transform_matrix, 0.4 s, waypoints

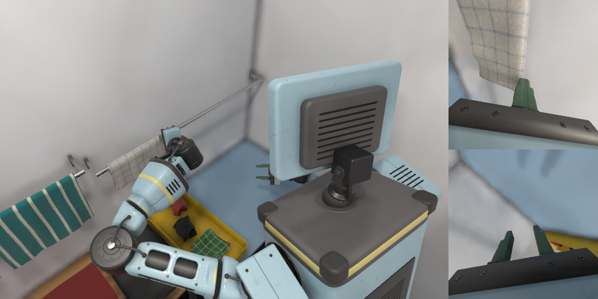R 506 -137 137, 76 40 -51, -65 38 -66, 40. L 603 249 444, 92 5 -38, 38 -5 92, 0. Base. Camera -122 456 1099, 60 -39 -70, -52 -85 2
right matrix: 0.069 -0.646 0.760 0.506 -0.830 0.385 0.403 -0.137 -0.553 -0.659 -0.510 0.137; gripper: 0.040
left matrix: -0.025 0.384 0.923 0.603 0.998 -0.051 0.048 0.249 0.065 0.922 -0.382 0.444; gripper: 0.000
base: 0.000 0.000 0.000

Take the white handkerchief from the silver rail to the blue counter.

right matrix: 0.078 -0.647 0.759 0.507 -0.837 0.370 0.402 -0.137 -0.541 -0.667 -0.513 0.137
left matrix: -0.032 0.402 0.915 0.602 0.998 -0.043 0.054 0.248 0.061 0.915 -0.399 0.445; gripper: 0.002
base: 0.000 0.000 -0.001
